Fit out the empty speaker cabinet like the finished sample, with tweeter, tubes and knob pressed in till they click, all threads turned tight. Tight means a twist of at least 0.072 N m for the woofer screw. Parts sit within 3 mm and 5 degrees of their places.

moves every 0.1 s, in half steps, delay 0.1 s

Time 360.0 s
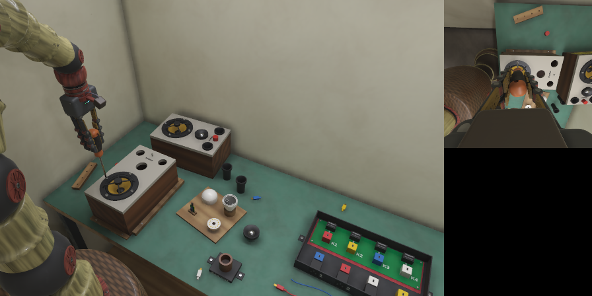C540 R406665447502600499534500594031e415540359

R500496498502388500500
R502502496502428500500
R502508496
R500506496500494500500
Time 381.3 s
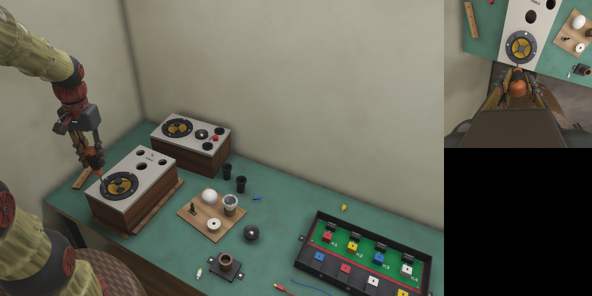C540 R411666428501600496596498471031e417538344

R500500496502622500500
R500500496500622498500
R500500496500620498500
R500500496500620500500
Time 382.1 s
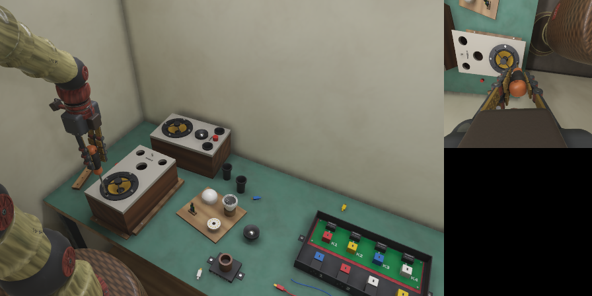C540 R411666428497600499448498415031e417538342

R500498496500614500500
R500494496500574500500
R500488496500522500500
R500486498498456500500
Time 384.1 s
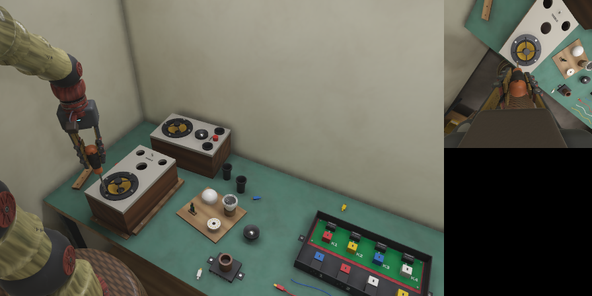C540 R411665428502600497594499533031e417537343

R500496498500380500500
R500496498500380502500
R500498498500380502500
R502498496502380500500
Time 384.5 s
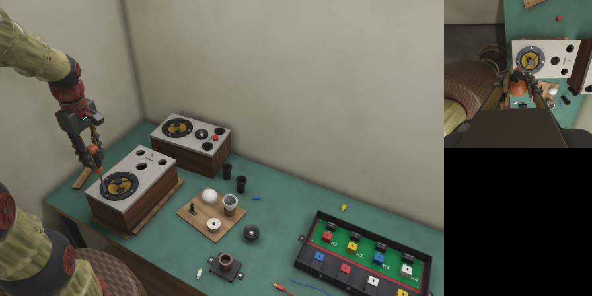C540 R411665428503600499537500593031e417537341

R502498496502388500500
R500502496500428500500
R500508498500472500500
R500506498
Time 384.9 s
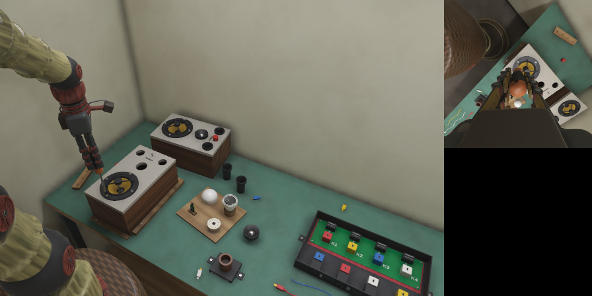C540 R411665428501600501466499594031e417537341

hold
R500500496
hold
R500500496500508500500
R500500496500546500500
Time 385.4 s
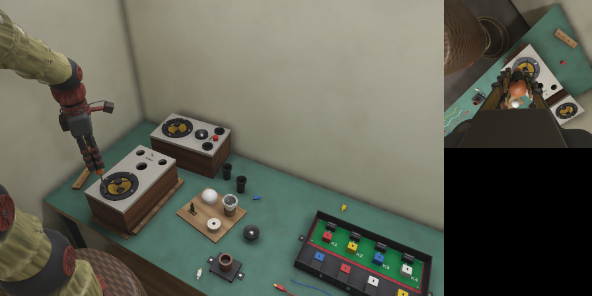C540 R411666428501600501465499593031e417537341

R500500496500590500500
R500500496500616500500
R502500496500622500500
R502500496500622500500
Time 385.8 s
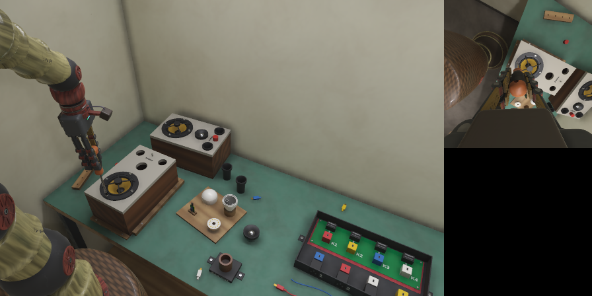C540 R411666428503600500526499596031e417537342

R502500496500622500500
R500500496500620500500
R500500496500620500500
R500500496500622500500
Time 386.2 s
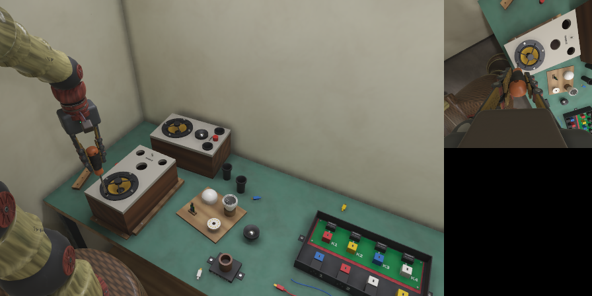C540 R411666428502600498585499553031e417538343

R500500496500622500500
R500500496500622500500
R500500496500622500500
R500500496500622500500
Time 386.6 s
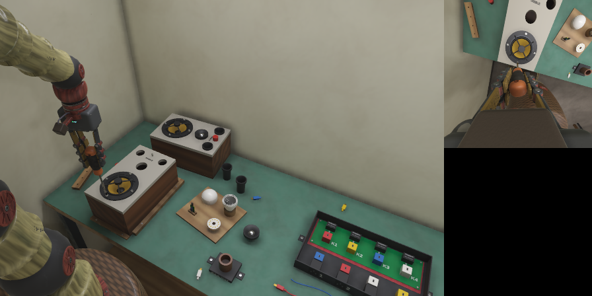C540 R411666428500600496592498460031e417538344

R500500494500622500500
R500500494500622500500
R500500496500622500500
R500500496500622500500
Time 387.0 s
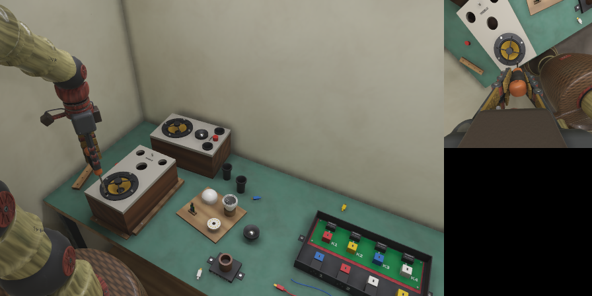C540 R411666428499600497540498408031e417538343

R500500496500620500500
R500500496500620500500
R500500496500622500500
R500500496500622500500
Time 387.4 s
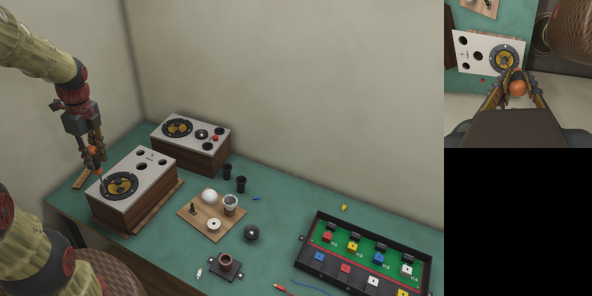C540 R411667428498600499448498415031e417537342

R500500496500614500500
R500494496500574500500
R500488496500522500500
R500486496500458500500
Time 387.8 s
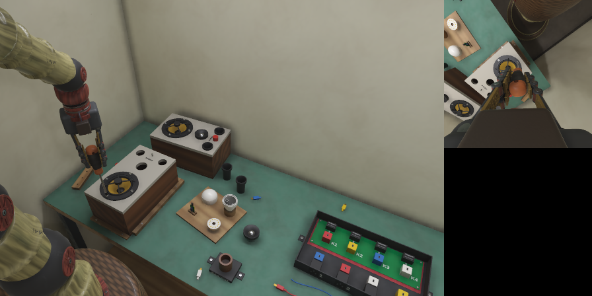C540 R411666428498600501407498462031e417537341

R500492496500410500500
R500496496500386500500
R500496498500382500500
R502496498500382500500
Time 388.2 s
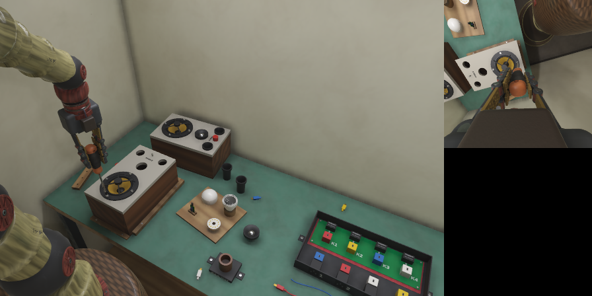C540 R411665428498600499447498415031e417537342

R502496496500380500500
R500496496500380500500
R500496496500380500500
R500496496500380500500
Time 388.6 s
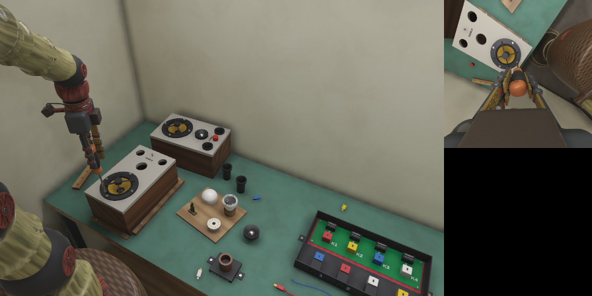C540 R411665428499600497529498404031e417537343

R502496498500380500500
R502496498500382500500
R500498496500382500500
R500498496500380500500
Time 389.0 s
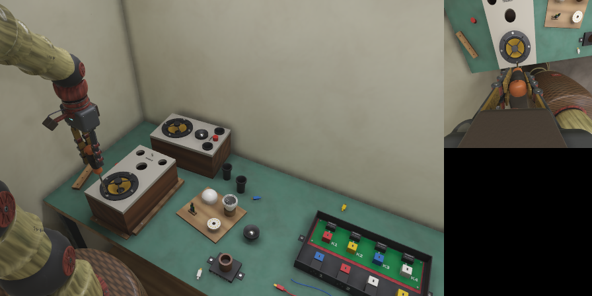C540 R411665428501600497591498459031e417537343

R500496496500380500500
R500496498500380500500
R500496498500380500500
R500496498500380500500
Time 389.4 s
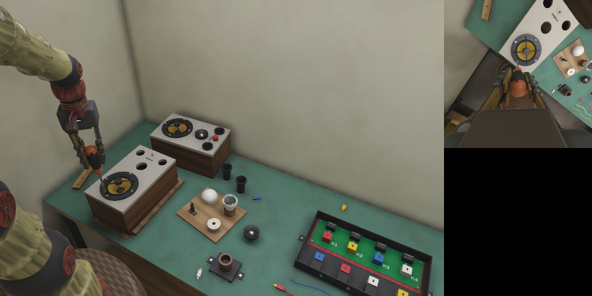C540 R411665428502600497595499533031e417537343

R500496496502380500500
R500496496502380500500
R502496496500382500500
R502496496500382500500
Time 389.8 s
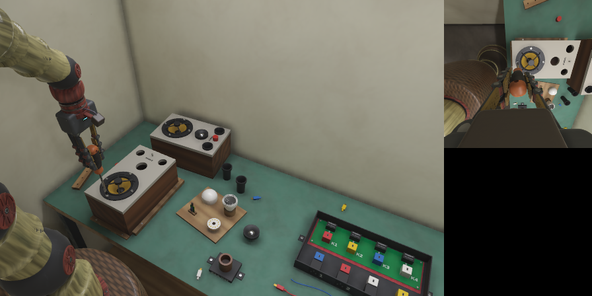C540 R411665428503600500537499593031e417537341

R500498498500388500500
R500504498500426500500
R500508498500478500500
R500506496500542500500
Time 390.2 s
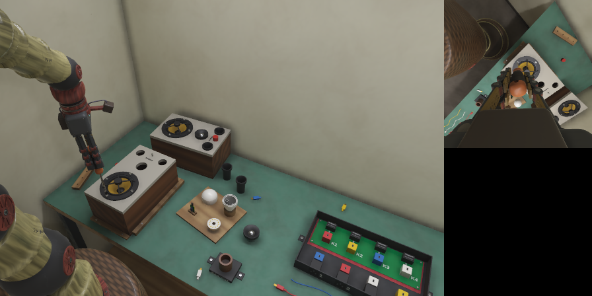C540 R411666428501600501466500594031e417537341

R500500496500592500500
R500500496500616500500
R502500496500620500500
R502500496500620500500
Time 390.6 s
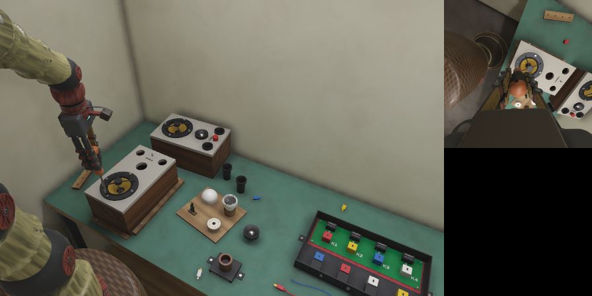C540 R411667428502600500526499596031e417537342

R502500496500622500500
R500500496500622500500
R500500496500622500500
R500500496500622500500
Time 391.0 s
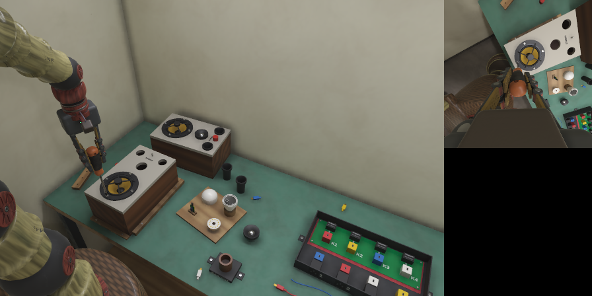C540 R411667428502600498590499543031e417538344

R500500496500620500500
R500500496500620500500
R500500496500622500500
R500500496500622500500
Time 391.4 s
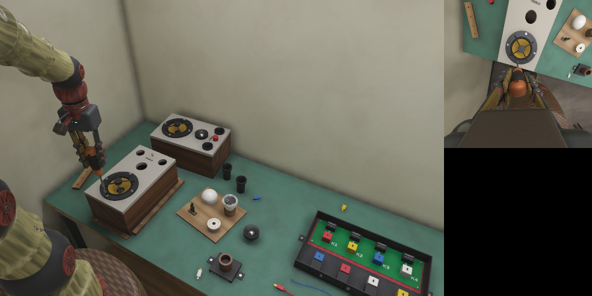C540 R411667428501600497596498471031e417538344

R500500496500622500500
R502500496500622500500
R502500496500622500500
R500500496500620500500
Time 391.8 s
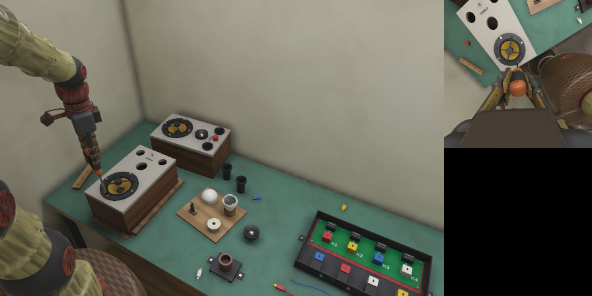C540 R411667428499600497540498408031e417538344

R500500496500620500500
R500500496500622500500
R500500496500622500500
R500500496500622500500
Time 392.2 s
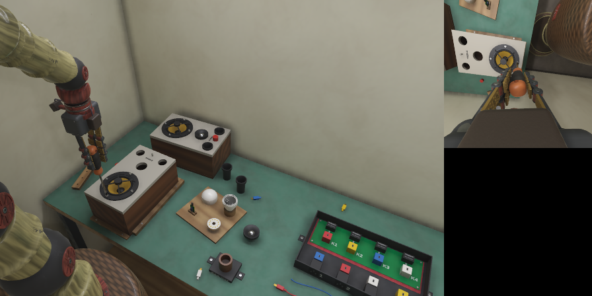C540 R411667428497600499457498410031e417537343

R500500496500614500500
R500500496500574500500
hold
R500500496500506500500
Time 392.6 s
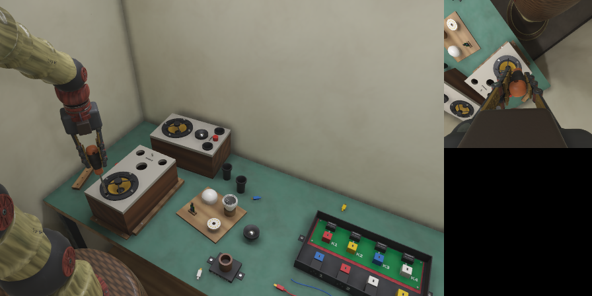C540 R411667428498600500407498463031e417537342

hold
hold
R500494496
R500488496502492500500
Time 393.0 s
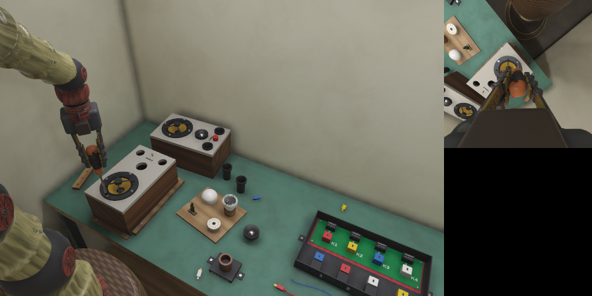C540 R411667428498600500407498464031e417537342

R500488496500450500500
R500492496500404500500
R500496496500380500500
R500496496500376500500
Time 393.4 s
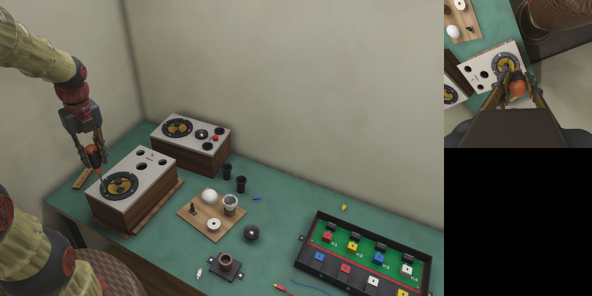C540 R411666428497600499440498420031e417537342

R500496496500376500500
R500496496500374500500
R500496496502374500500
R500496496500376500500
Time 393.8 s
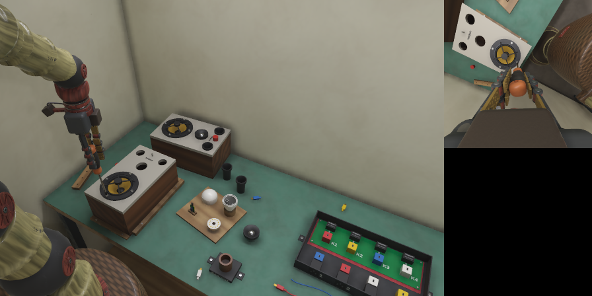C540 R411665428498600497515498401031e417537343

R502496496500376500500
R502496498500374500500
R502498498500374500500
R500498498500374500500
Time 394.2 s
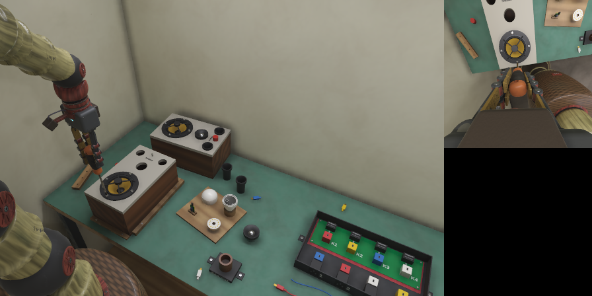C540 R411665428500600496591498459031e417537343

R500496496500374500500
R500496496500384500500
R500502496500426500500
R500508498500478500500
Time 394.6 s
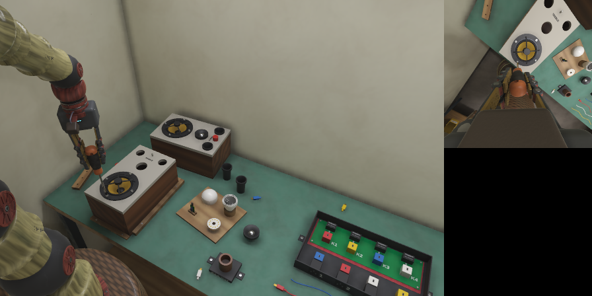C540 R411666428502600497594499534031e417537343

R500508498502544500500
R500506498502596500500
R502506498502622500500
R502506498502626500500
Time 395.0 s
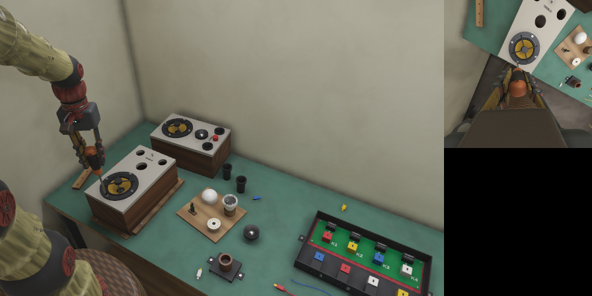C540 R411666428501600496598499482031e417538345

R502506496502628500500
R502506496502628498500
R500506496502628498500
R500506496502628498500
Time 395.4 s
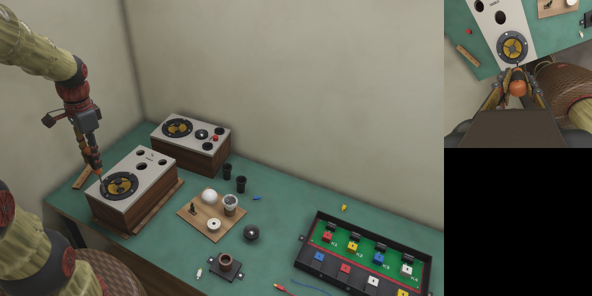C540 R411666428498600496548498412031e417538344

R502506494500628498500
R502506494500628498500
R502506494500628498500
R500506494500628498500
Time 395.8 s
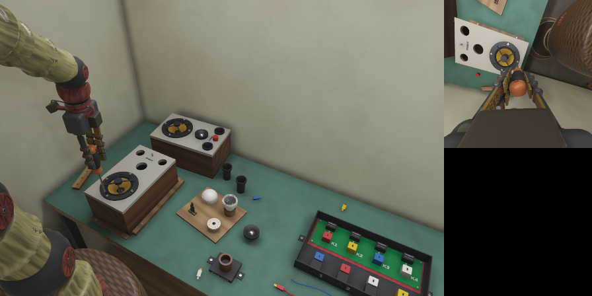C540 R411666428497600499461498408031e417537342

R500506494500628498500
R500506496498620500500
R502500496498578500500
R500494496498526500500
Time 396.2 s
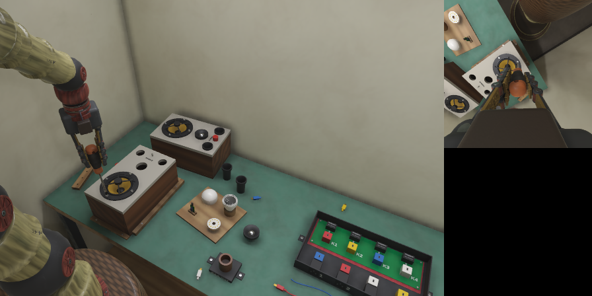C540 R411666428498600501409498458031e417537341

R500494494500462500500
R500492496500412500500
R500494494500386500500
R500496496500380500500
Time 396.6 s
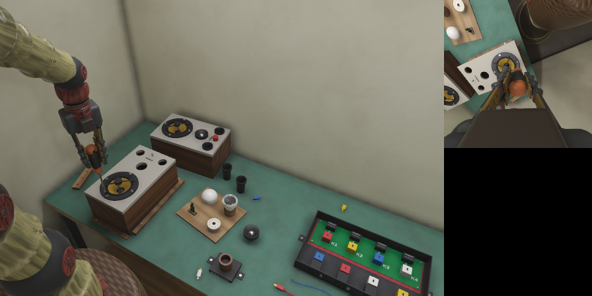C540 R411666428498600499438498422031e417537342

R500498496500380500500
R500496496500380500500
R500496496502380500500
R502496498502380500500
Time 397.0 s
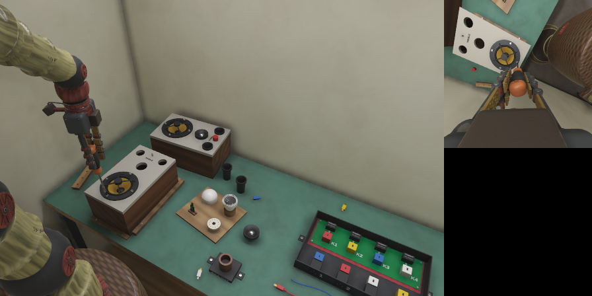C540 R411666428498600498519498402031e417537342

R502496496500380500500
R500496498500380500500
R500498498500382500500
R500498496500382500500
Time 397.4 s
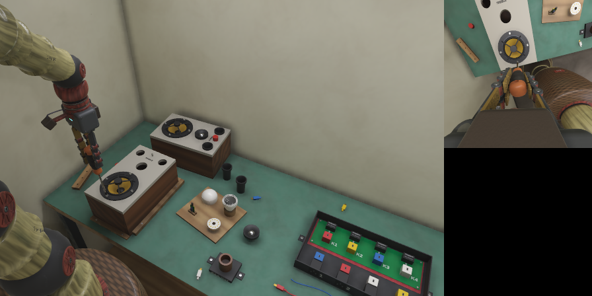C540 R411666428500600497587498450031e417537343

R502496496500380500500
R502496496500380500500
R500496498500380500500
R500496498500380500500
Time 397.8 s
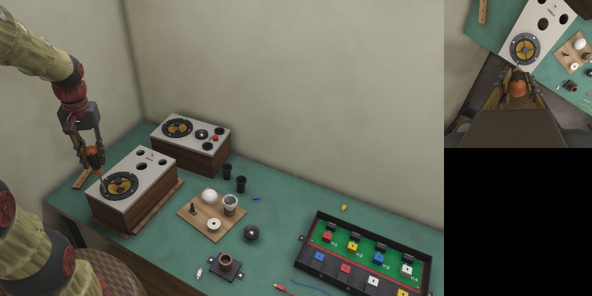C540 R411666428501600497597499522031e417537343

R500496498502380500500
R500496496502380500500
R500496496500380500500
R500496496500382500500
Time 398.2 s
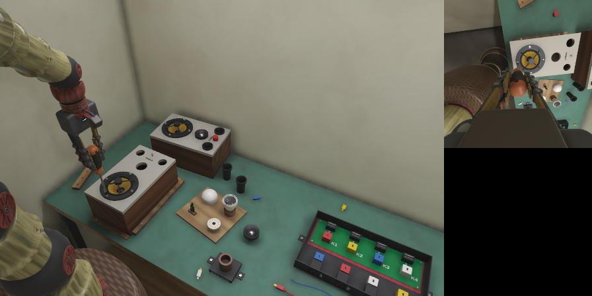C540 R411666428502600499547500588031e417537342

R500498498500382500500
R500498498502388500500
R500502496502426500500
R502508496
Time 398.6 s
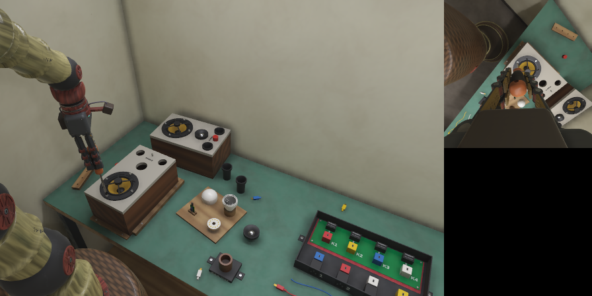C540 R411666428501600501469500595031e417537341

hold
hold
hold
R500500496500540500500
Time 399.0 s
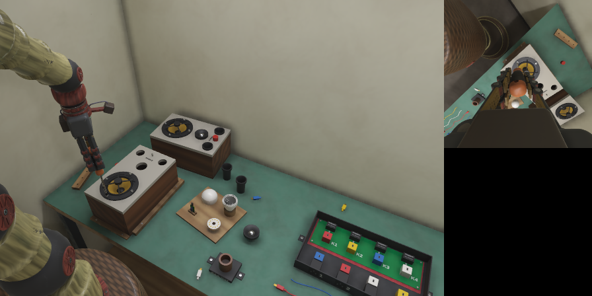C540 R411667428501600501464499593031e417537341

R500500496500582500500
R500500496500602500500
R500500496500604500500
R500502496500604500500
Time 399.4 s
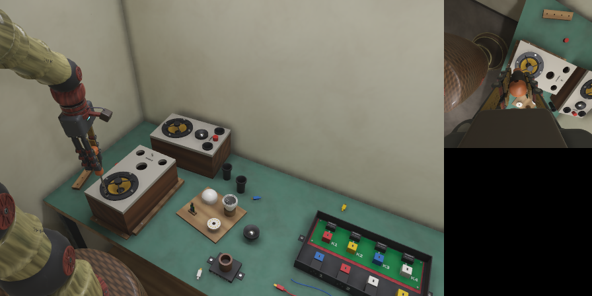C540 R411667428502600500517499599031e417537342

R502502496500604500500
R502502496500604500500
R500502496500604500500
R500502496500604500500
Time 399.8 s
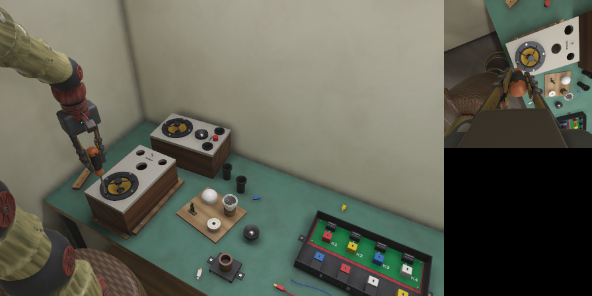C540 R411667428502600498584499555031e417538344

R500502496500604500500
R500502496500596500500
R500502496500588500500
R502500496500584500500
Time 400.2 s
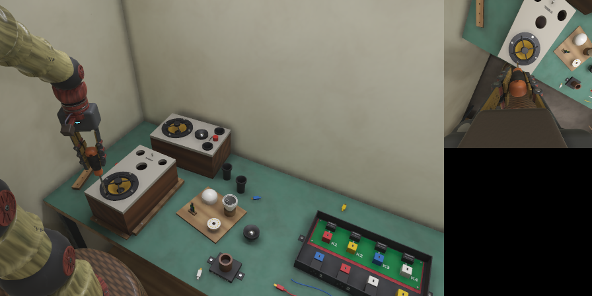C540 R411667428501600497600499498031e417538344

R502500496500582500500
R500500496500582500500
R500500494500580500500
R500500494500564500500
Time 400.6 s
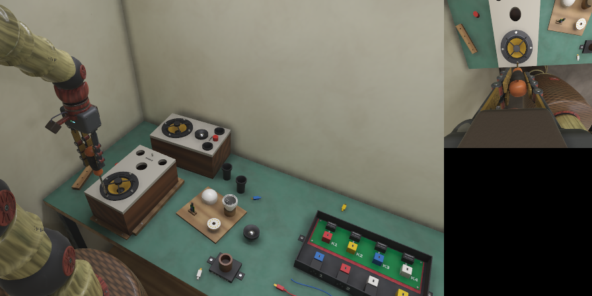C540 R411667428500600497583498444031e417538344

R500496498500482500500
R500496498
hold
hold
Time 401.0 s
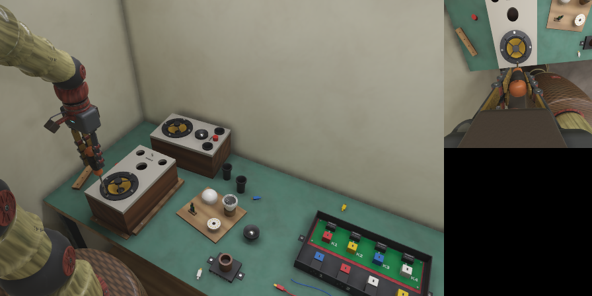C540 R411667428500600496584498445031e417538344

hold
R500500496502520500500
R502502496502536500500
R502502496500530502500
hold
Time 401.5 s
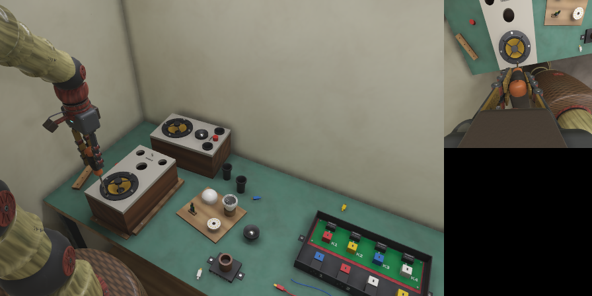C540 R411667428499600497574499433031e417538344

hold
hold
R498490496
R500478496502494500500
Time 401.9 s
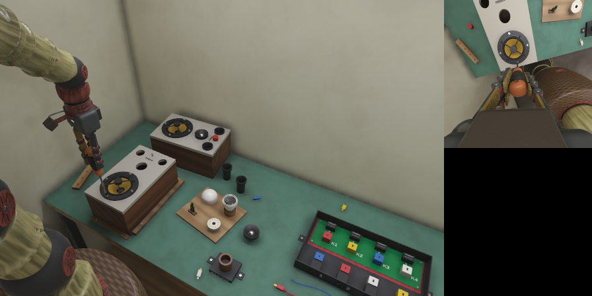C540 R411667428499600497573499432031e417538344

R500470496502458500500
R502470496500416500500
R506478502500396498500
R509480512500392500500
